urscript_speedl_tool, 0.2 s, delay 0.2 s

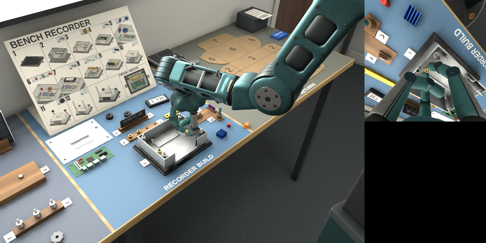R 23 649 725, 3 100 -2, -61 0 -79, 21, tips 0 28 107, 13 7 153, -12 7 152. Base. Camera 1486, 0 65 76, 100 -1 0

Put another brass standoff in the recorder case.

speedl(in_tool([-0.002, 0.001, 0.003, 0.00, 0.00, 0.00]), a=5)
rq_move(223)
set_thumb([0.000, 0.000, 0.000])
set_index([0.000, 0.000, 0.000])
set_middle([0.000, 0.000, 0.000])
set_base([0.000, 0.000, 0.00])
